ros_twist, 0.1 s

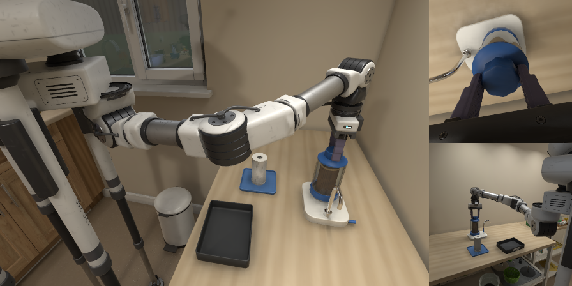R 843 -161 198, 1 0 -100, 48 88 0, 46. Base. Camera 406 -607 555, 16 85 -50, 97 -22 -6

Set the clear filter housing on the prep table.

twist: {linear: {x: 0.000, y: -0.001, z: 0.082}, angular: {x: -0.01, y: 0.03, z: -0.08}}
gripper: {position: 0.034}
cmd_vel: {linear: {x: 0.000, y: 0.000}, angular: {z: 0.00}}
